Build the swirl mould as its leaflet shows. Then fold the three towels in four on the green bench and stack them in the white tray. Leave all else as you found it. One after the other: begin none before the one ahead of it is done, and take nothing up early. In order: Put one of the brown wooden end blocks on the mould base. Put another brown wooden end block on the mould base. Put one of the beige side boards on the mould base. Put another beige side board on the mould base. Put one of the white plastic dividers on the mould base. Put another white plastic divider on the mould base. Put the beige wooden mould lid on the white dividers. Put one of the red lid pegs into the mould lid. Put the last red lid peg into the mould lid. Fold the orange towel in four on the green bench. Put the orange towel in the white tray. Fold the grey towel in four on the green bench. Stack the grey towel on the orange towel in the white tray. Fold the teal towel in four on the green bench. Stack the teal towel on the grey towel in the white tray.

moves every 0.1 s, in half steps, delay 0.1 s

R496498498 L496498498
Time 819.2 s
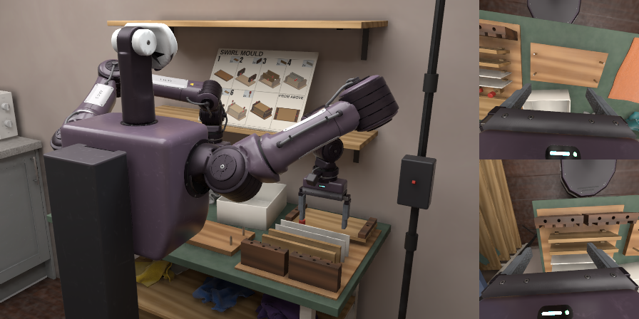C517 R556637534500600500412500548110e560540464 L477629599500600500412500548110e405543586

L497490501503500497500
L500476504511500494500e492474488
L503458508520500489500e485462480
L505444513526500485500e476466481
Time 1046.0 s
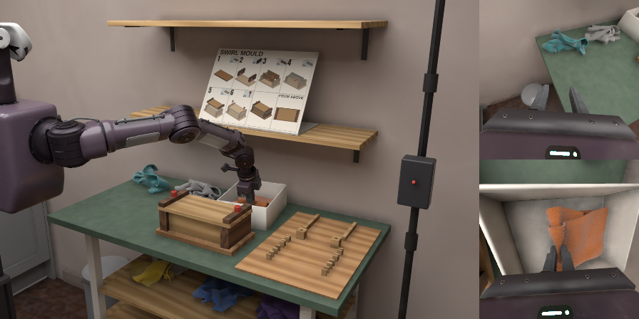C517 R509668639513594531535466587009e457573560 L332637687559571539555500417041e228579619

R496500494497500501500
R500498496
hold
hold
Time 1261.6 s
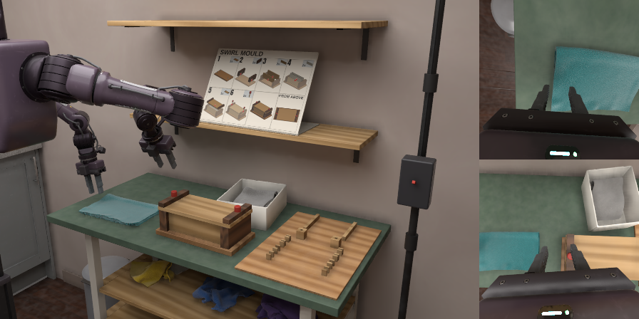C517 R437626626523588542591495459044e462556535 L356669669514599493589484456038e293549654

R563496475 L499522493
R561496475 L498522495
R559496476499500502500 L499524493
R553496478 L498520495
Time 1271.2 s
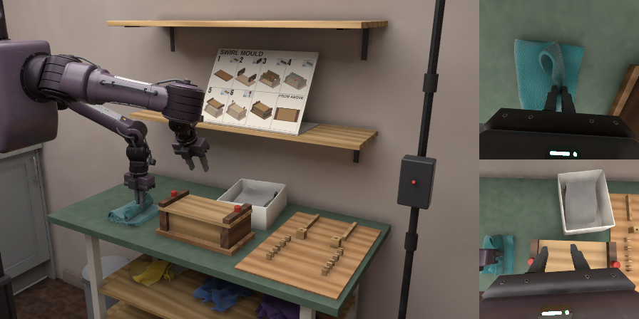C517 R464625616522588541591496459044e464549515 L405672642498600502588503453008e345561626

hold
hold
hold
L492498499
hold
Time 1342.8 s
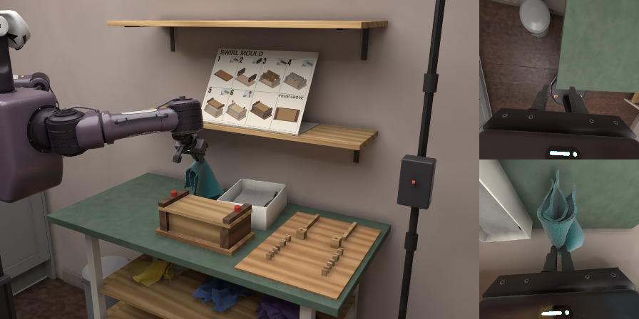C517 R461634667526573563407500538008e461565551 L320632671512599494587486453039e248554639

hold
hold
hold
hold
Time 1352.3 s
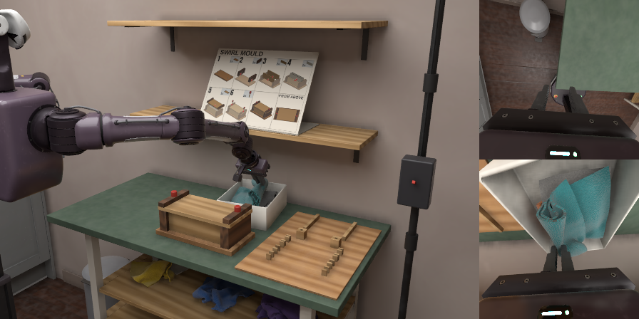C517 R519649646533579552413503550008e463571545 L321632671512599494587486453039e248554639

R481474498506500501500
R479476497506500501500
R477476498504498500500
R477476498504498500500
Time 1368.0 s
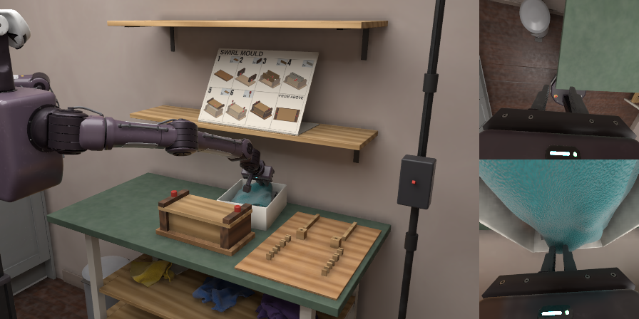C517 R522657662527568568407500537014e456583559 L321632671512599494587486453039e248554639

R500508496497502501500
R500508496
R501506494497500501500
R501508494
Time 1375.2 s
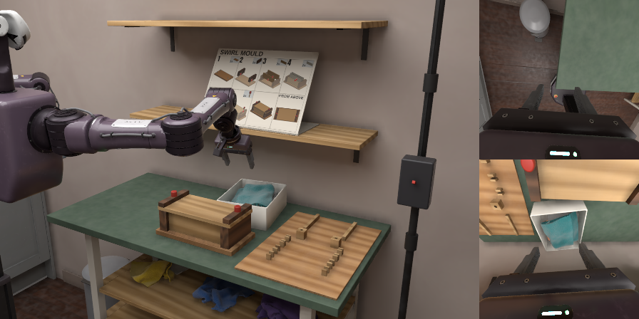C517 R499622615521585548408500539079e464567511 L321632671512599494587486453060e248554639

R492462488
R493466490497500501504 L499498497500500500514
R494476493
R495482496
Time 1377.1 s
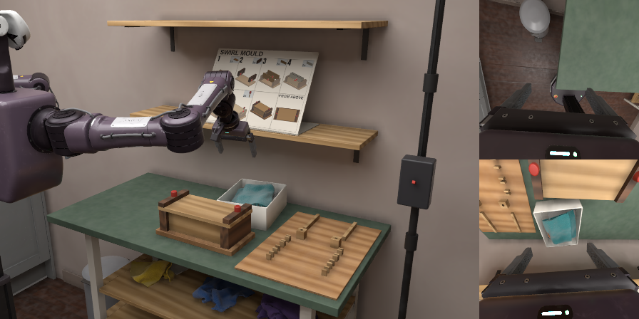C517 R497610612520587546408500539110e464565511 L320632671513599494587486453110e248554639

hold
hold
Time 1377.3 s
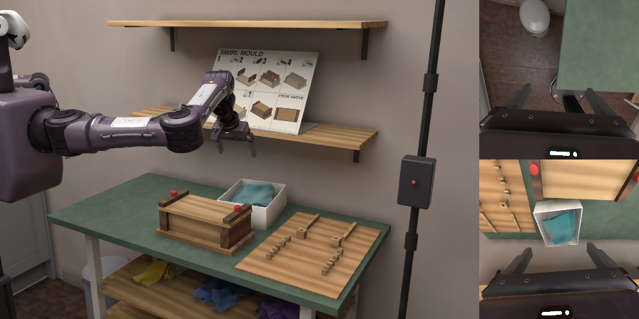C517 R497610612520587546408500539110e464565511 L320632671513599494587486453110e248554639

hold
hold
hold
hold
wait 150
done
